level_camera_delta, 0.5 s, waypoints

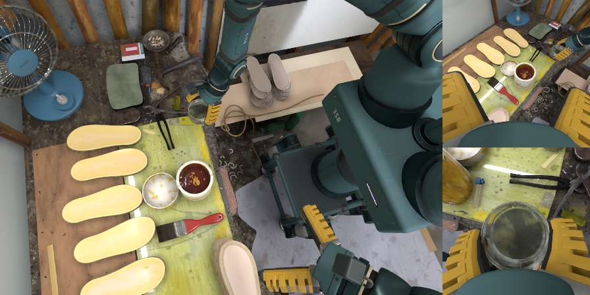R -16 740 366, -41 85 -31, -62 -1 79, 66. L 130 429 -16, -70 52 48, 62 13 77, 87. Camera 885, 7 95 31, 100 -7 0

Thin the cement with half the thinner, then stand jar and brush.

R488541634496527506479 L500500500500500500501
